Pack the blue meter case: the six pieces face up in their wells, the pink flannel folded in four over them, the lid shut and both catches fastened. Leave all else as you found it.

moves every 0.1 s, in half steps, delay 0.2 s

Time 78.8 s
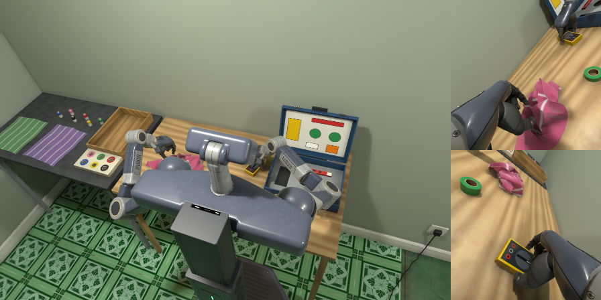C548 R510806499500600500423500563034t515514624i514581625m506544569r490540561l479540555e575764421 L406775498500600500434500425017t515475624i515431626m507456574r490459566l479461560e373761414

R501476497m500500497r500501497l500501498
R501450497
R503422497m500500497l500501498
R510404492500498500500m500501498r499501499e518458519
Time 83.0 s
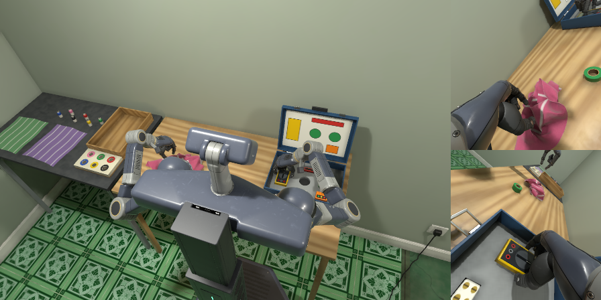C548 R543803479499600500407499536040t515510624i515586625m506545563r490542556l478542551e588767400 L406775498500600500434500425017t515475624i515431626m507456574r490459566l479461560e373761414

Rm500500506r500499506l500499504
Rm500500504l500500503
R501496497m500500503r500500502l500500502
Rr500500502
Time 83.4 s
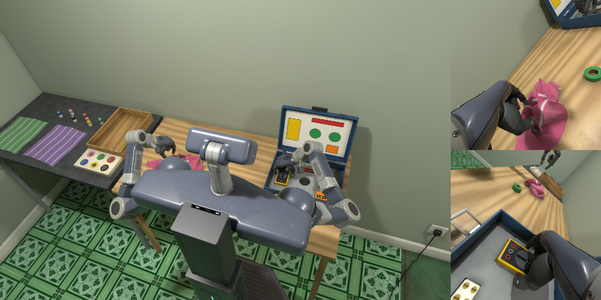C548 R543803479499600500407499536045t515506624i515588625m506543572r490540563l478540556e588767400 L406775498500600500434500425017t515475624i515431626m507456574r490459566l479461560e373761414

R499490498r500500502
R499482498l501500501
R501474497
R501472497
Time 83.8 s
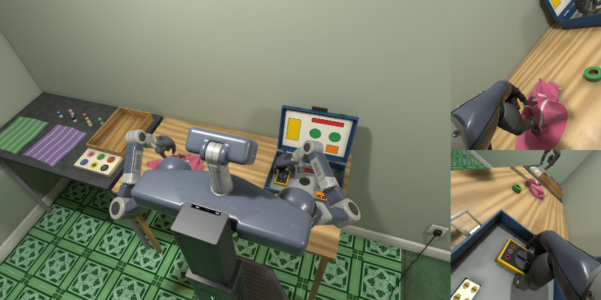C548 R543802479499600500407499536045t515506624i515588625m506543574r490540565l478540558e589766400 L406775498500600500434500425017t515475624i515431626m507456574r490459566l479461560e373761414

R501478497l500499501
hold
hold
R499496498t500499500i500501500
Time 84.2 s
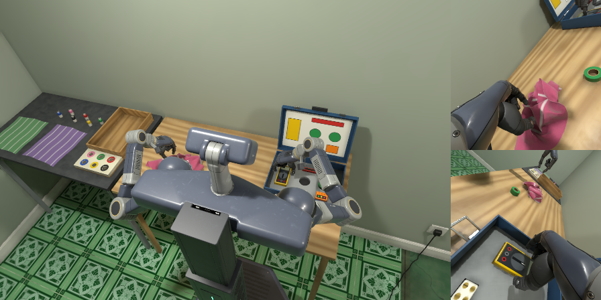C548 R543797479499600500407499536045t515506624i515588625m506543574r490540566l479539559e590765401 L406775498500600500434500425017t515475624i515431626m507456574r490459566l479461560e373761414

R499476498t500497500i500503500
R495452498500502500500
R465444495500512500500
R430450492500526500500e501490513
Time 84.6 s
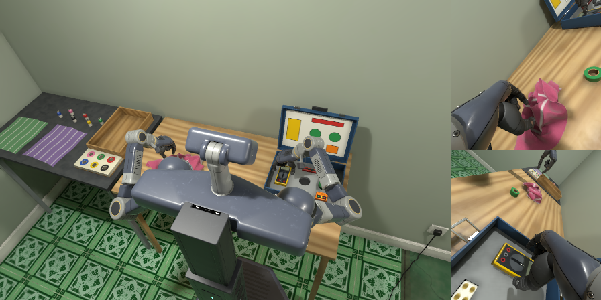C548 R543794479499600500407499536047t515504624i515589625m506543574r490540566l479539559e590763402 L406775498500600500434500425017t515475624i515431626m507456574r490459566l479461560e373761414

R403470490500536500500e492500516
R385490488500542500500e478510526
R379500489500546500500
R379500489500546500500
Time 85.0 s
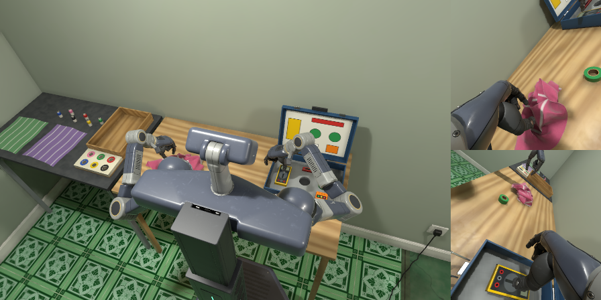C548 R526785477499600500417500555049t515503624i515590625m506543574r490540566l479539559e588763407 L406775498500600500434500425017t515475624i515431626m507456574r490459566l479461560e373761414

R379498489501546502500
R379498489501546502500
R381498488500546500500
R381500488502546499500
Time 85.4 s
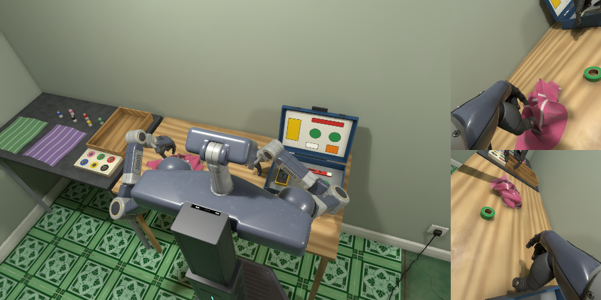C548 R499785475500600500440500580049t515503624i515590625m506543574r490540566l479539559e575764421 L406775498500600500434500425017t515475624i515431626m507456574r490459566l479461560e373761415

R379500489502546499500e381482574
R381498488501546502500e370476563
R387502487501544502500e366478543
R400510488502542499500e374482525
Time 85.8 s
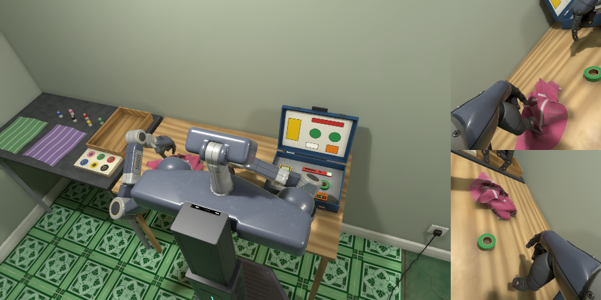C548 R473785473500600500471500596049t515503624i515590625m506543574r490540566l479539559e549761436 L406775498500600500434500425017t515475624i515431626m507456574r490459566l479461560e373761415

R432528491502538499500
R463546493501532502500
R485550495501524502500
R499542496500516500500
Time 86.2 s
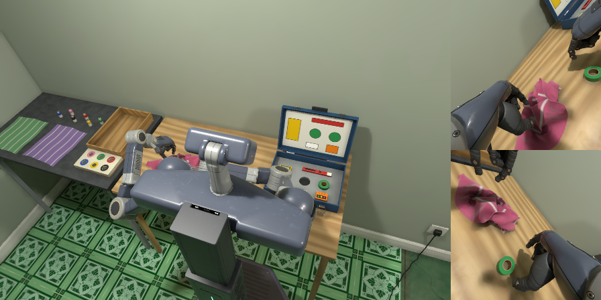C548 R454790472501600500502500600049t515503624i515590625m506543574r490540566l479539559e528760438 L406775498500600500434500425017t515475624i515431626m507456574r490459566l479461560e373761415

R501524497500508500500
hold
hold
hold
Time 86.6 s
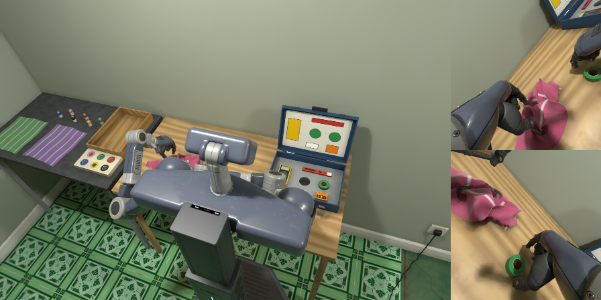C548 R453798472500600500512500599049t515503624i515590625m506543574r490540566l479539559e526763437 L406775498500600500433500425017t515475624i515431626m507456574r490459566l479461560e373761415

R504516494t500504500i500496500
R505536491t500505500i500495500
R503540492t500505500i500495500e507512491
R503534497i501497500e504508494
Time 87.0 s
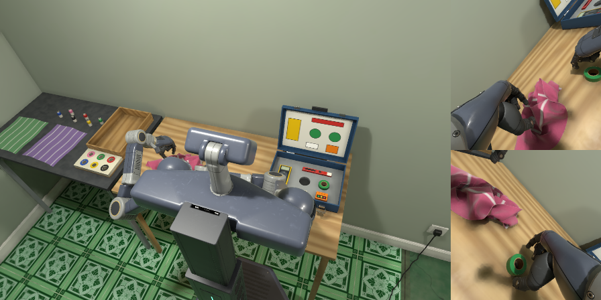C548 R453802471500600500512500599044t515506624i515587625m506543574r490540566l479539559e527765435 L406775498500600500434500425017t515475624i515431626m507456574r490459566l479461560e373761415

R502520499t501509500i501492500m500500498r500500498l500500499
Rt500502500i500497500m500500501r499500500l501500500
R501498497t500499500i500502500m500500501r500500501
Rl500500501
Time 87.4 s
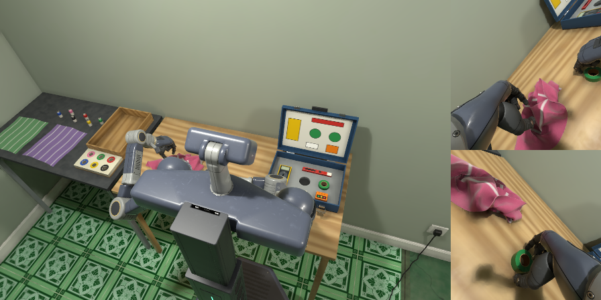C548 R453806471500600500512500599034t515513624i515580625m506543573r490540565l479539559e528766434 L406775498500600500434500425017t515475624i515431626m507456574r490459566l479461560e373761415

Rt500503500i500495500
Rt500512500i500488500
Rt500508500i500492500
Rt500505499m500500499r500500499l500500499
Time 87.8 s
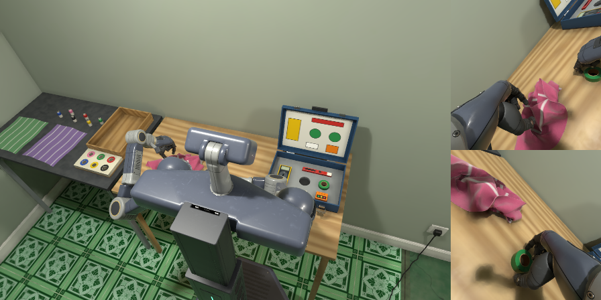C548 R453806471500600500512500599031t515514625i515578626m506543574r490540566l479539560e528766434 L406775498500600500434500425017t515475624i515431626m507456574r490459566l479461560e373761415

Rt501510498i501491498m500500497r500500497l501500497
Rt502516497i502484497
Rm500500497r500500497l501501497
Rt501518497i502482496m500500497r500500497l501500497
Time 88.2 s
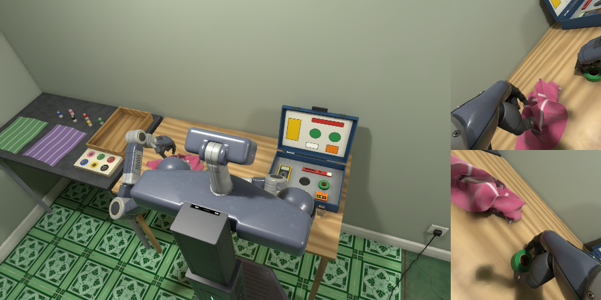C548 R453806471500600500512500599028t515517624i515576625m506543572r490540564l479539557e528766434 L406775498500600500434500425017t515475624i515431626m507456574r490459566l479461560e373761415

Rm500500497r500500497l500500498
Ri501482497m500500497r500500497l500500498
hold
R501494497m500500497r500501497l500501498
R501474497
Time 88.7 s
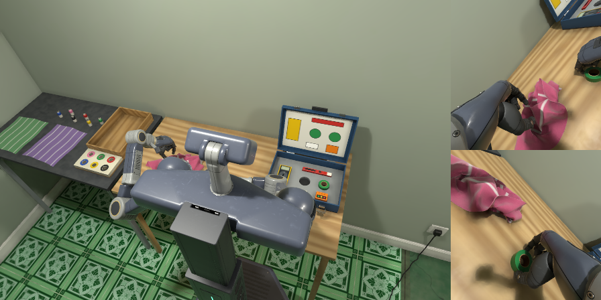C548 R453806471500600500512500599028t515517624i515576625m506544568r491540560l479539554e528766434 L406775498500600500434500425017t515475624i515431626m507456574r490459566l479461560e373761415

R502448499m500500497l500501498
R506416498m500501498r499501499
R516398496e500460526
R552414496e532470521
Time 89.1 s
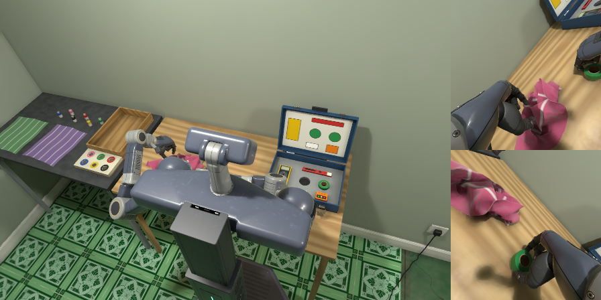C548 R454799471500600500512500599028t515517624i515576625m506544564r491541557l479541552e527762437 L406775498500600500434500425017t515475624i515431626m507456574r490459566l479461560e373761415

R592444497m500501499r500501499l500501499e569494506
R618472498e594514488
R626492497e604524473
R628500496e605526462
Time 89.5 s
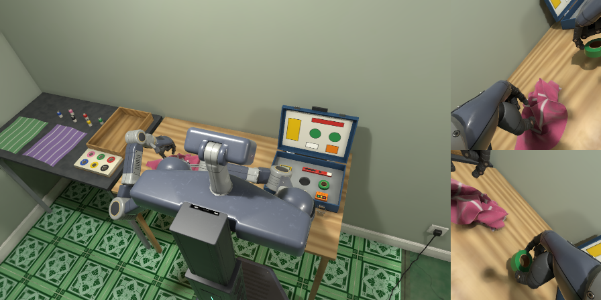C548 R467782471500600500512500599029t515517624i515576625m506545563r490542557l478541551e541760438 L406775498500600500434500425017t515475624i515431626m507456574r490459566l479461560e373761415

R628500496e603522452
R625500495e601518440
R625500495e594516429
R628500496e586516418
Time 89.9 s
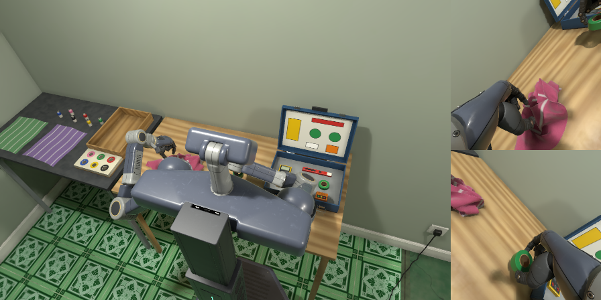C548 R496782470500600500512500599029t515517624i515576625m506545563r490542556l478542551e565766427 L406775498500600500434500425017t515475624i515431626m507456574r490459566l479461560e373761415

R626498497e577512413
R626498497e567508410
R626500497499502498500t500518497r500501499e557508406
R628498496e545504408
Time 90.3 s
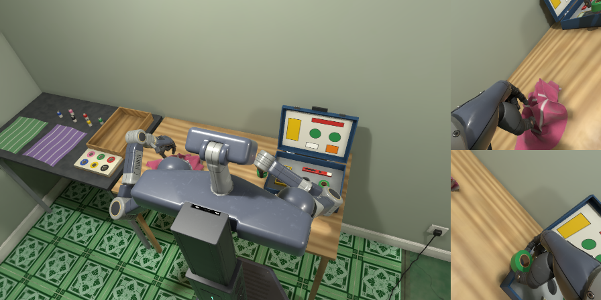C548 R523782470500600500512500599029t515517624i515576625m506545563r490542556l478542551e582769408 L406775498500600500434500425017t515475624i515431626m507456574r490459566l479461560e373761414

R626498497499500498500e536502412
R620504497e526502420
R609510497e515502431
R580524496e504508445
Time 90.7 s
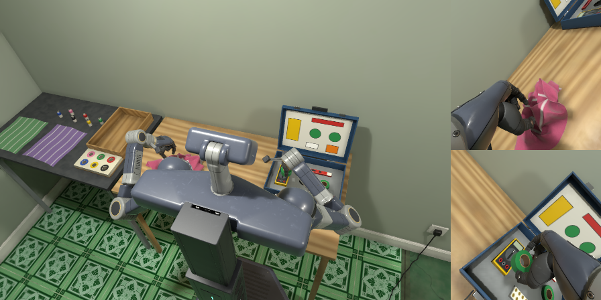C548 R551782470501600500512500599029t514517624i515576625m506545563r490543556l478542551e590770388 L406775498500600500434500425017t515475624i515431626m507456574r490459566l479461560e373761414

R550538497
R525550498
R512552497
R503548497
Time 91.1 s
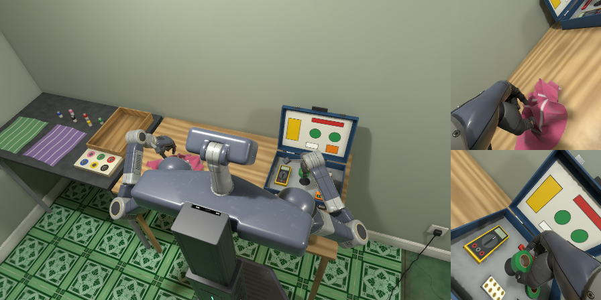C548 R567789470501600499512500599029t514517624i515576625m506545563r490543555l478542551e589773378 L406775498500600500434500425017t515475624i515431626m507456574r490459566l479461560e373761414

R499542498
R499524498
hold
hold
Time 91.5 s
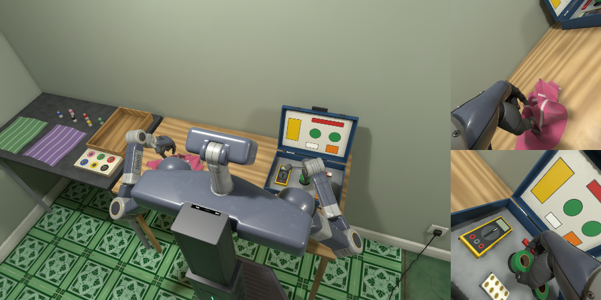C548 R567799470501600499512501599029t514517624i515576625m506545563r490543556l478542551e585777374 L406775498500600500434500425017t515475624i515431626m507456574r490459566l479461560e373761415

hold
R500500500
R501502502503500501500
R501504502
R502508499501500502500
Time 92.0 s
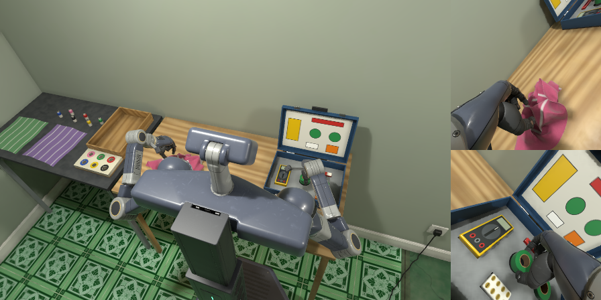C548 R567800470501600500512500599029t514517624i515576625m506545563r490543555l478542551e584778374 L406775498500600500434500425017t515475624i515431626m507456574r490459566l479461560e373761415

R501510497
R499510498
R499510498
R499510498
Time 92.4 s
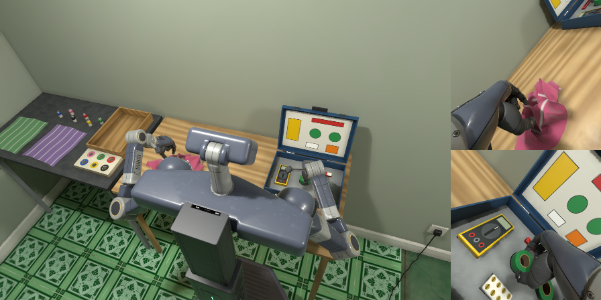C548 R567802470500600500512500599029t514517624i515576625m506545563r490543555l478542551e583778373 L406775498500600500434500425017t515475624i515431626m507456574r490459566l479461560e373761415

R501510497
R501510497
hold
hold
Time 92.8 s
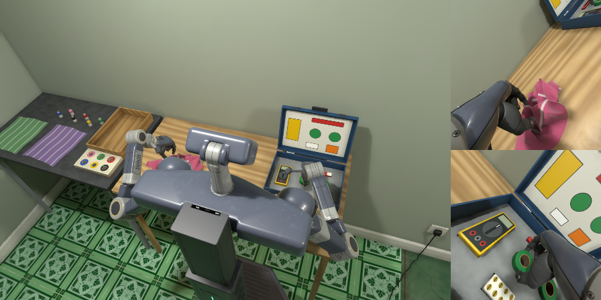C548 R567804470500600500512500599029t514517624i515576625m506545563r490543555l478542551e582779372 L406775498500600500434500425017t515475624i515431626m507456574r490459566l479461560e373761415

Rt501515498i502485498
Rt500506499i501494499
Rt500499500i500501500
Rt500498500i500502500
Rt500497500i500503500
Rt500497500i500504500
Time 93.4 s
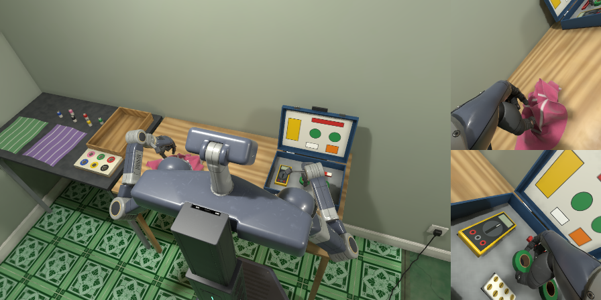C548 R567804470500600500512500599031t514515624i515577625m506545563r490543555l478542551e582780372 L406775498500600500434500425017t515475624i515431626m507456574r490459566l479461560e373761415

R501498497t500495500i500506500m500499504r500499504l500499503
Rt501496500i500504500m500498507
Rt501498500m500498507r500498506l501498506
Rm500500506r500499504l500499504
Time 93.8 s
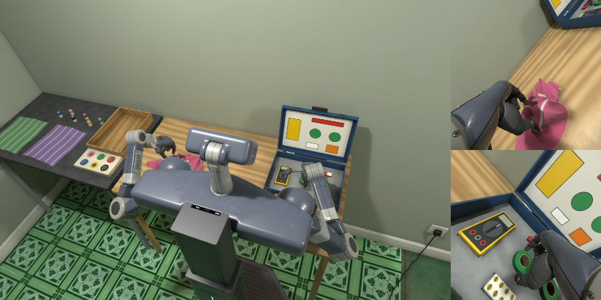C548 R567804470500600500512500599038t514511624i515583626m506544565r490542558l478541552e582780372 L406775498500600500434500425017t515475624i515431626m507456574r490459566l479461560e373761415

Rm500500504r500500504l500500503
R499498498m500500503r500500502l500500502
Rm500500502r500500502
R500496500r500500502
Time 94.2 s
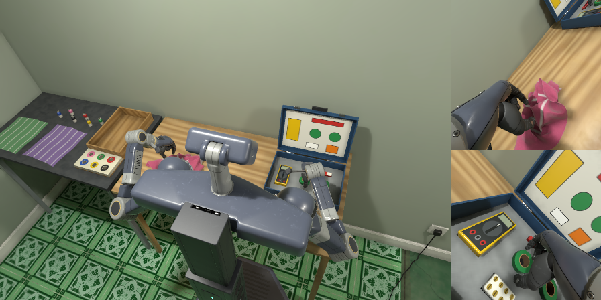C548 R567804470500600500512500599039t515510624i515584625m506543573r490541563l478540557e582779372 L406775498500600500434500425017t515475624i515431626m507456574r490459566l479461560e373761415

R502494499r500500502l501500501
R501488497e510492503
R501480497r500499501e513488506
R499474498l500499501e515488509
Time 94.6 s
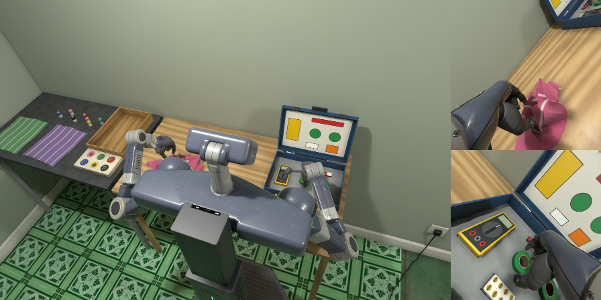C548 R567803470500600500512500599039t515510624i515584625m506543574r490541566l479540559e583779373 L406775498500600500434500425017t515475624i515431626m507456574r490459566l479461560e373761415

R499474498
R499482498
hold
hold
